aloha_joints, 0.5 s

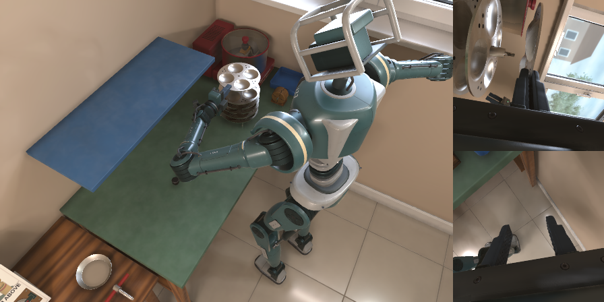R joints 99 125 -136 131 -131 47 28, 226 -443 98, 35 -3 -94, -13 -99 -1, 51. L joints 56 39 -85 90 9 27 -38, 496 -13 233, 25 -97 1, 1 1 100, 3. Torso joints 469. Base. Camera -276 743 1242, 43 -41 -80, -70 -72 0
[0.980, 0.680, -1.488, 1.572, 0.156, 0.474, -0.669, 0.02, 1.725, 2.177, -2.370, 2.291, -2.289, 0.820, 0.497, 0.46, 0.469, 0.000, 0.000, 0.000]

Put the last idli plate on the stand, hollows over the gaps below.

[0.959, 0.649, -1.522, 1.500, 0.193, 0.536, -0.747, 0.01, 1.727, 2.176, -2.374, 2.290, -2.291, 0.818, 0.498, 0.46, 0.470, 0.000, 0.000, 0.000]
